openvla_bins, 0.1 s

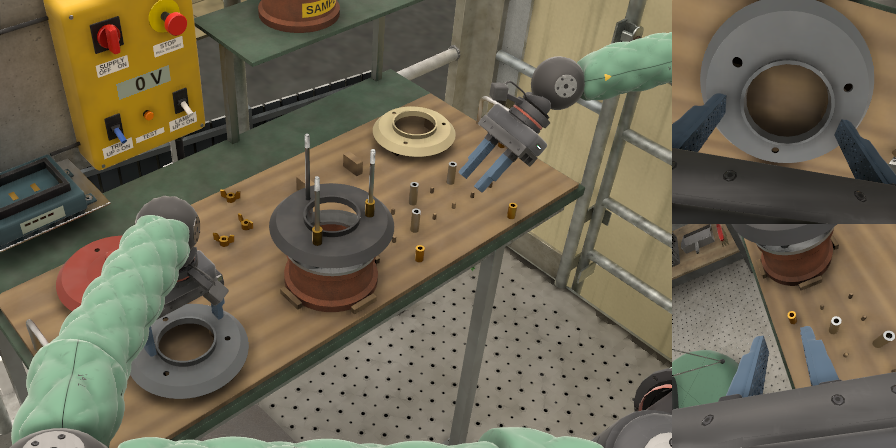R 238 -80 1419, -64 75 17, -49 -58 65, 34. L -235 161 1277, -1 75 66, -78 41 -48, 110. Base. Camera 1043, 1 -75 -66

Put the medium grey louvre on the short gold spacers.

142 126 141 128 117 118 79 128 128 128 128 128 128 255 128 128 128
